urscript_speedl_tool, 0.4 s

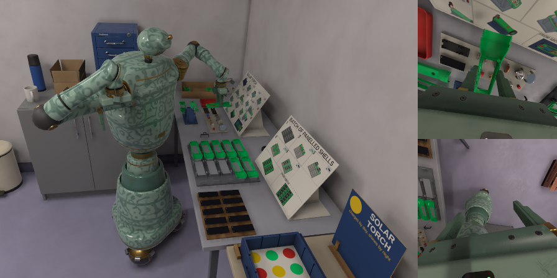R -325 578 1069, 1 100 0, -84 1 -55, 110. L 109 780 1768, 0 100 6, 32 5 -95, 41. Base. Camera 895, 3 51 86, 100 -6 0

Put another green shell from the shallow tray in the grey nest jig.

speedl(in_tool([0.000, 0.000, 0.000, 0.00, 0.00, 0.00]), a=5) # right
rq_move(0) # right
speedl(in_tool([-0.047, 0.294, -0.013, -0.03, -0.01, 0.88]), a=5) # left
rq_move(174) # left
set_base([0.000, 0.000, 0.000])
